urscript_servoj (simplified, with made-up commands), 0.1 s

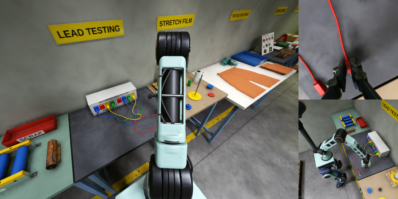R joints 35 40 -2 105 3 35 69, 420 -288 23, 1 0 -100, 95 -30 0, 11. Torso joints 380. Base. Camera -10 90 682, 62 -40 -68, -54 -84 0
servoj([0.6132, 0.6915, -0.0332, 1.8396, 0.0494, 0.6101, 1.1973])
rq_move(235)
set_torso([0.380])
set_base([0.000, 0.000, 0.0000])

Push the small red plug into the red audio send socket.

servoj([0.6189, 0.6711, -0.0261, 1.8420, 0.0400, 0.6273, 1.1699])
rq_move(255)
